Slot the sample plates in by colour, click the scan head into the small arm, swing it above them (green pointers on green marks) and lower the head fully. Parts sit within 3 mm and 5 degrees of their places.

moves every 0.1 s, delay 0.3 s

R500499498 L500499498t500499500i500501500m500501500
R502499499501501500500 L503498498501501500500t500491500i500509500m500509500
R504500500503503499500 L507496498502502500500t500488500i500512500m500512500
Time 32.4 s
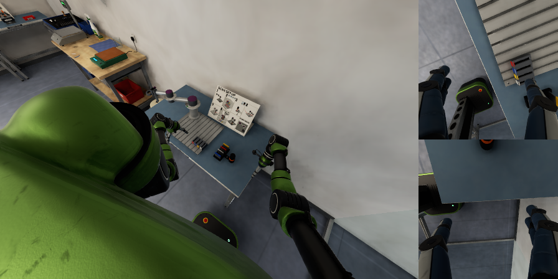C556 R580712343499600507561495579126t500425646i512574647m488574647e569633272 L441712404503600508592494540126t500575645i512426647m488426647e452650311

R509501501507508498500 L516493497505506500500t500489500i500511500m500511500
R515501502511514497500 L526490495508510500500t500489500i500511500m500511500
R522499501516521496500 L539485493513514500500t500489500i500511500m500511500
R528494500521527496500 L551481491517519500500t500489500i500511500m500511500
R532488497524531496500 L562477489520523500500t500489500i500511500m500511500
R533479493526534497500 L570475488523526500500t500500499i500500499m500500499
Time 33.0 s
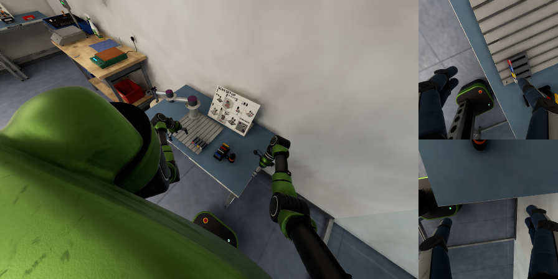C556 R583712343502599512566490574126t500425646i512574647m488574647e569636268 L445710404504599512594493535103t500561646i512441647m488441647e454651308

R532471487527535499500 L574474488524528500500t500492500i500506500m500506500
R529463482527536501500 L576473489525529500500t500496500i500504500m500504500
R526454476528535503500 L576473489525529499500t500495500i500505500m500505500
R523447470528535504500 L576473489525529499500t500492500i500506500m500506500
R519440464528534506500 L576473489525529499500t500483498i500513499m500513499
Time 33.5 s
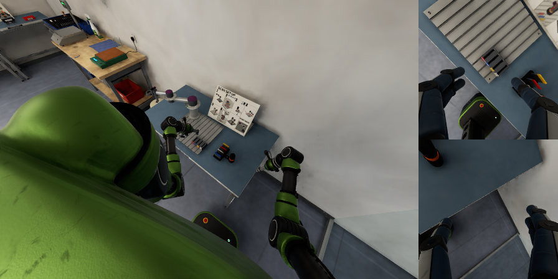C556 R595707344517591538589469534126t500425646i512574647m488574647e567648248 L469702401510593536599488502081t500549646i512452647m488452647e460655295

R515434460528533507500 L576472489525529499500t500501500i500501500m500501500
R511431458527530509500 L574474489524529500500i500496500m500496500
R506430458526527509500 L570475490523527500500
R503436461523523509500 L562478492521524499500i500497500m500497500
R500445466520518507500 L552481493518520499500
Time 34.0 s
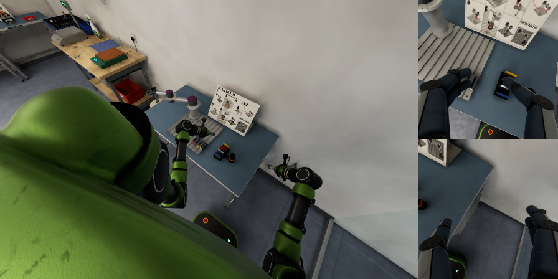C556 R604685333536574557593473477126t500425646i512574647m488574647e558656224 L501691398529576558591496459055t500535645i512463646m488463646e463656287

R498458473515513505500 L539486495513516499500
R498470481511509503500 L527490496509511500500
R499482489506505502500 L515494497505507500500
R499491494 L507497498
hold
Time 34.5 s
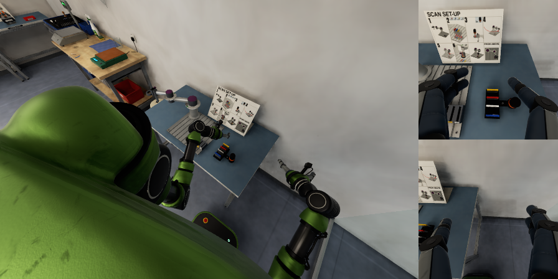C556 R606661319547560565583495444126t500425646i512574647m488574647e547657207 L525682396549559564574511433070t500544646i512457647m488457647e465656288

hold
hold
hold
hold
hold
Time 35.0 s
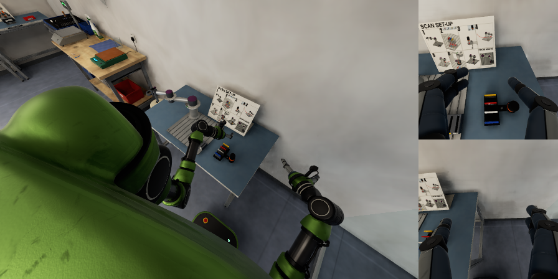C556 R606656316549557566580500440126t500425646i512574647m488574647e545656204 L529680395553556563570514430070t500544646i512457647m488457647e466656289

R500500498 L499498498
hold
hold
R499499498
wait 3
R500501499 L500501499
R500505499e500505500 L500505499e500505500
R500511499e500512500 L500511499e500512500
R499518499e500520500 L499518499e500520500
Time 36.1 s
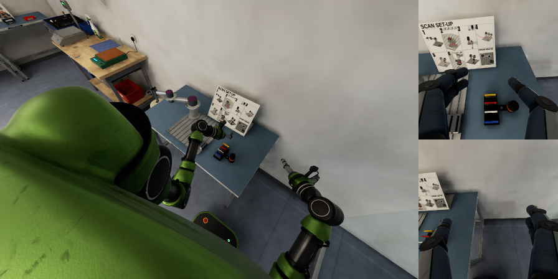C556 R606656316549557566580500440126t500425646i512574647m488574647e545656204 L529680395553556563570514430070t500544646i512457647m488457647e466656289

R499524499e500525500 L499524499e500525500
R499530499e499527499 L499530499e500527500
R500533499e499527498 L500532499e500528500
R500531499e499527499 L500531499e500528500
R500529499e499527499 L500528499e500528500
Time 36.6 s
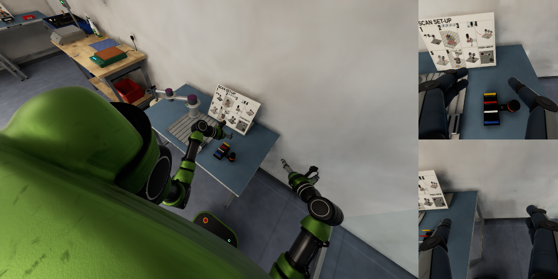C556 R606657316549557566580500440126t500425646i512574647m488574647e545656204 L529681395553556564570514430070t500544646i512457647m488457647e466656289

R500527499e500527500 L500527499e500527500
R499526499e500527500 L499526499e500527500
R499526499e500527500 L499527499e500527500
R499526499e500527500 L499526499e500527500
R500525499e500527500 L500525499e500527500
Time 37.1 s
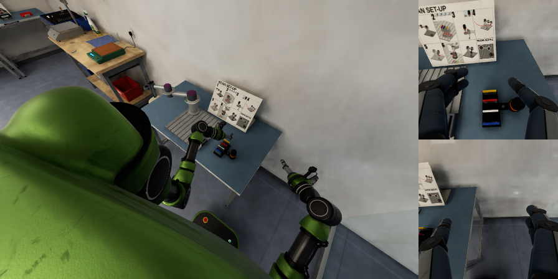C556 R606658316549557566580500440126t500425646i512574647m488574647e545656203 L529682395553556564570514430070t500544646i512457647m488457647e466656288

R500526499e500527500 L500525499e500527500
R500525499e500527500 L500525499e500527500
R500526499e500527500 L500526499e500527500
R500526499e500527500 L500526499e500527500
R500526499e500527500 L500526499e500527500
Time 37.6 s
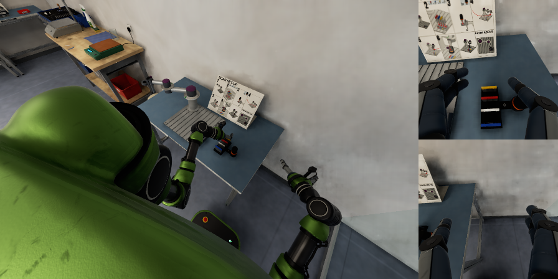C556 R606658316549557566580500440126t500425646i512574647m488574647e545656203 L529682395553556564570514430070t500544646i512457647m488457647e466656288

R500525499e500527500 L500525499e500527500
R499525499e500527500 L499525499e500527500
R499525499e500527500 L499525499e500527500
R499526499e500527500 L499526499e500527500
R500525499e500527500 L500525499e500527500
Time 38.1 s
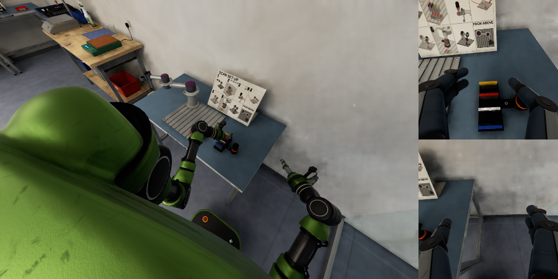C556 R606658316549557566580500440126t500425646i512574647m488574647e545656203 L529682395553556564570514430070t500544646i512457647m488457647e466656288

R500521499e501527502 L500521499e500527501
R500515499e501522502 L500514499e500522501
hold
hold
hold
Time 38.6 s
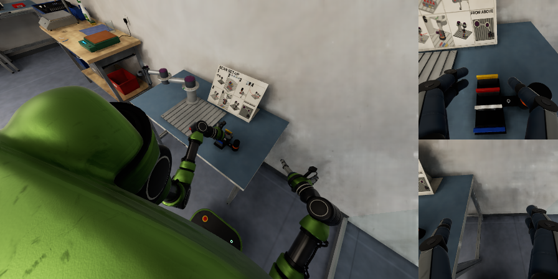C556 R606658316549557566580500440126t500425646i512574647m488574647e545656204 L529682395553556564570514430070t500544646i512457647m488457647e466656288

hold
L500505499
L500511500
L501520500
L501526500
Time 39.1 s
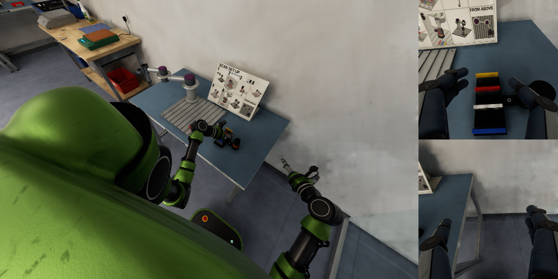C556 R606656316549557566580500440126t500425646i512574647m488574647e545656204 L529680395553556564570514430070t500544646i512457647m488457647e466656289

L501525500500500499500
L500521500t500496500i500504500m500504500
Lt500488500i500512500m500512500
L499506499t500488500i500512500m500512500
Lt500489500i500511500m500507500
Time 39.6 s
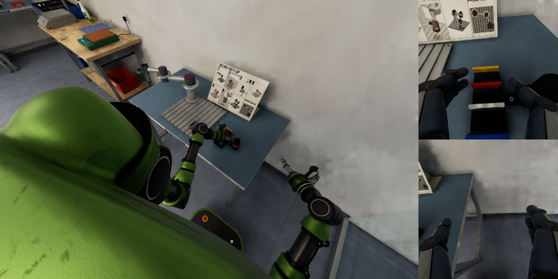C556 R606656316549558566580500440126t500425646i512574647m488574647e545656204 L530688395554556563570513429069t500544646i512458647m488457647e466656289

Lt500497499i500501499m500503499
Lt500489496i500506498m500512497
L500500499t500479492i500513496m500520495
Lt500479493i500514497m500522496
L500499499t500477493i500515497m500529494
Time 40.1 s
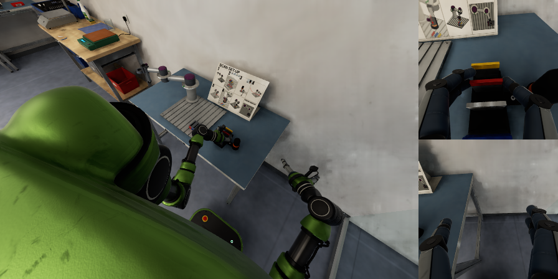C556 R606656316549557566580500440126t500425646i512574647m488574647e545656204 L530691395554556564570513430048t500532645i512470646m488464646e466656289

L499494499m500531493
L499487499
L498474500500499500500t500482495i500501500m500529494
L496463502500497500500t500484496i500498501m500527495
L489462504500492500500t500486497i500496501m500526495
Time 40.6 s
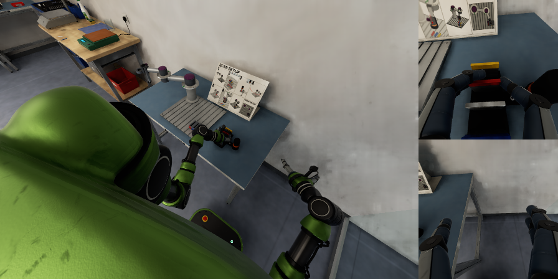C556 R606656316549558566580500440126t500425646i512574647m488574647e545656204 L530690395553556564570513430035t500527643i512488642m488461647e466656288

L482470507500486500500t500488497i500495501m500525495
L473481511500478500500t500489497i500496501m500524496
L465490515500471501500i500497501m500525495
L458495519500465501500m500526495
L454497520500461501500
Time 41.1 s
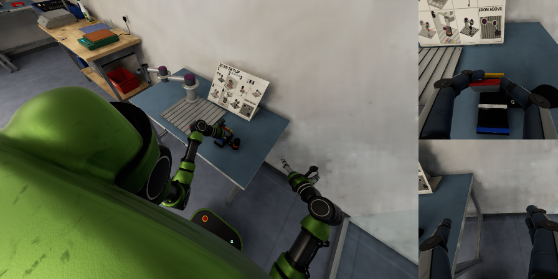C556 R606656316549557566580500440126t500425646i512574647m488574647e545656204 L526678397547556568576513437037t500527644i512485643m488461647e465656287

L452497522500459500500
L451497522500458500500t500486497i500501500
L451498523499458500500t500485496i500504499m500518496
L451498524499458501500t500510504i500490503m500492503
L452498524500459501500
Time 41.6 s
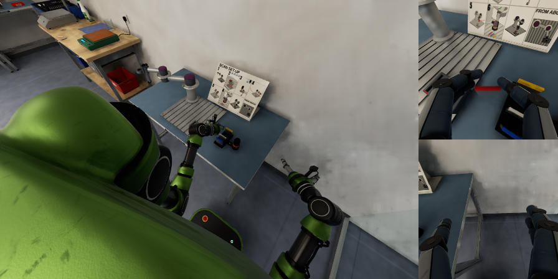C556 R606656316549557566580500440126t500425646i512574647m488574647e545656204 L508677406508557581597514480023t500520642i512483644m488477645e464657282

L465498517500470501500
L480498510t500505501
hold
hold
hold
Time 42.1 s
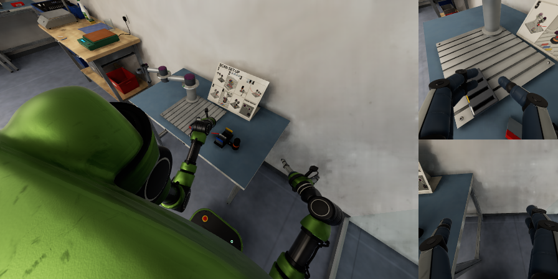C556 R606656316549558566580500440126t500425646i512574647m488574647e545656204 L489676414467558574594514531036t500527646i512474647m488474647e465657286

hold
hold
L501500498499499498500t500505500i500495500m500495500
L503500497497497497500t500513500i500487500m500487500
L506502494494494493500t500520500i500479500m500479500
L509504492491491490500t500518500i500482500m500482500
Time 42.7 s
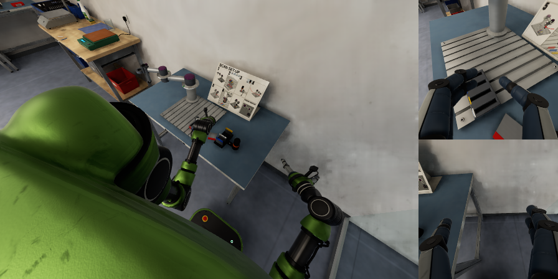C556 R606656316549557566580500440126t500425646i512574647m488574647e545656204 L488676415464558573593515534038t500528646i512473647m488473647e466656287

L513507489486487486500
L516508487483483482500
L518510486480480479500
L519511484479479477500m500499500
L520511484478478477500
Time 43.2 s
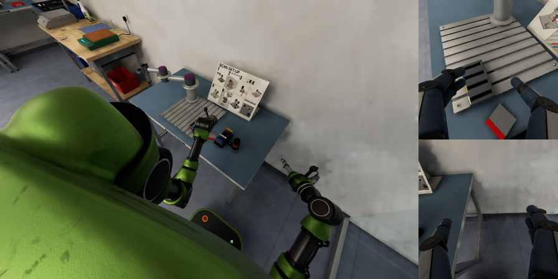C556 R606656316549557566580500440126t500425646i512574647m488574647e545656204 L492678412465570562590508543081t500550646i512452647m488452647e467656290

L520512483477478477500
L519511484478479477500
L518511484479480478500
L515510486482482480500
L513508488484485484500
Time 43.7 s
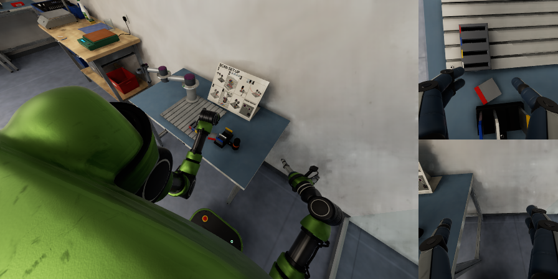C556 R606656316549557566580500440126t500425646i512574647m488574647e545656204 L500684405477593528574498567083t500551646i512451647m488451647e470654298

L509506491489489488500
L506503494492493492500
L503502496
L501501498498498498500
L500505499
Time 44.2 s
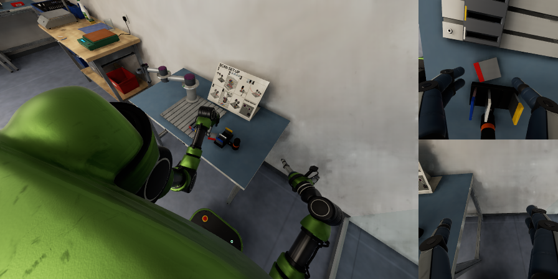C556 R606656316549557566580500440126t500425646i512574647m488574647e545656204 L506688400497600503557499582083t500551646i512451647m488451647e471653304

L500511499
L500519499
L500523499
L500526499
L500526499
